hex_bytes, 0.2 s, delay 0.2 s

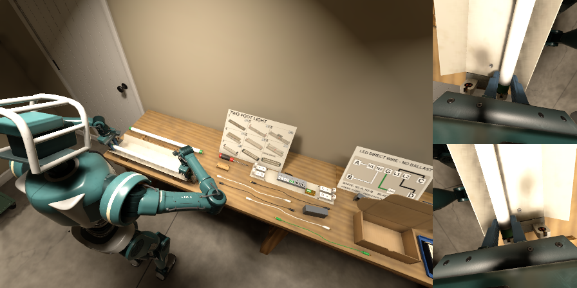R -155 983 612, -6 100 1, 38 1 92, 25. L -650 982 817, 6 100 -3, -38 -1 -93, 25. Base. Camera 1050, 1 76 65, 100 -1 0

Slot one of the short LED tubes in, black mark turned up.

8037FD8018C880780CFFF8067F37FF7307F97F3FFF800800800
